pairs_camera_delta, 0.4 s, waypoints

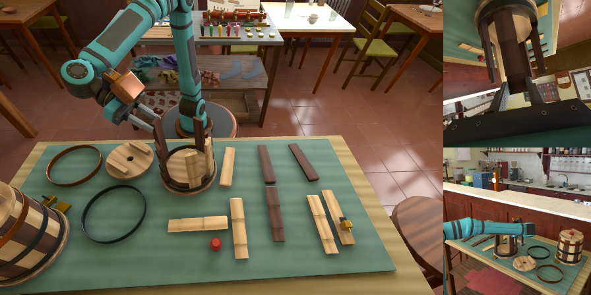R -207 -74 626, 83 52 21, 30 -73 62, 36. Base. Camera 661, 3 -64 -76

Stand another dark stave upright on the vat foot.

position x=+3 y=+3 z=+2 rotation rx=+0.0 ry=+0.0 rz=+0.0 grip=-10 | base forward=+0 left=+0 turn_left=+0.0
